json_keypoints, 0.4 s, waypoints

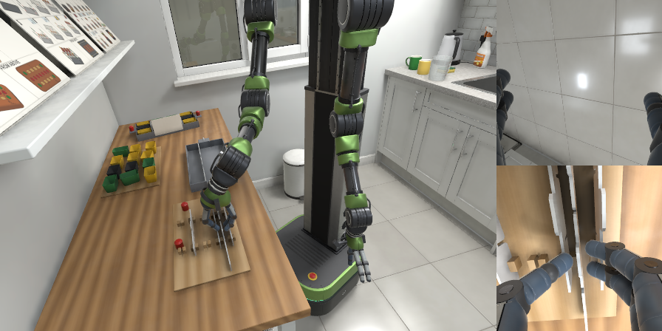R 599 122 921, 0 0 -100, -91 41 0, 12, tips 0 -15 145, 12 15 147, -12 14 146. L 196 383 596, 29 41 -87, -50 -71 -50, 126, tips 0 75 145, 12 -74 147, -12 -74 147. Base. Camera 882 720 1539, -48 -70 -53, -78 62 -10
{"right": {"points": [599.4, 122.7, 1040.8, 613.8, 115.7, 920.8, 584.3, 129.0, 920.8], "thumb": [0.0, -15.1, 145.3], "index": [11.5, 14.5, 146.7], "middle": [-11.5, 14.2, 146.4]}, "left": {"points": [161.5, 334.1, 699.6, 159.4, 331.5, 559.1, 232.1, 435.1, 632.1], "thumb": [0.0, 75.2, 145.4], "index": [11.5, -74.1, 146.5], "middle": [-11.5, -74.1, 146.5]}, "base": [0.0, 0.0, 0.000]}

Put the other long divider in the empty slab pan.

{"right": {"points": [599.2, 122.6, 1040.0, 609.2, 117.6, 920.0, 588.5, 127.0, 920.0], "thumb": [0.0, -10.6, 145.3], "index": [11.5, 10.0, 146.7], "middle": [-11.5, 10.2, 146.4]}, "left": {"points": [162.1, 334.3, 699.6, 160.0, 331.7, 559.2, 232.7, 435.3, 632.2]}, "base": [-0.5, -0.5, 0.000]}
